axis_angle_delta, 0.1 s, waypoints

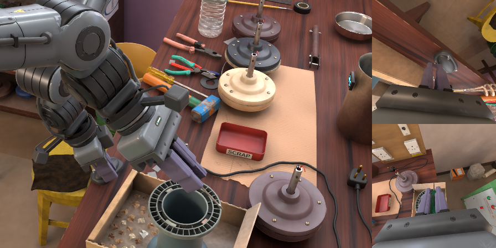R 593 -258 267, 71 -2 -71, -2 -100 0, 13. L 396 -87 35, 35 18 -92, -47 88 0, 12. Camera 642 -720 782, -11 74 -66, 97 23 9

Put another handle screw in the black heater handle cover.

right position: 0.1 0.0 0.0; rotation: -0.83 0.27 0.49 0.9; gripper: 0.0
left position: 0.1 0.0 1.1
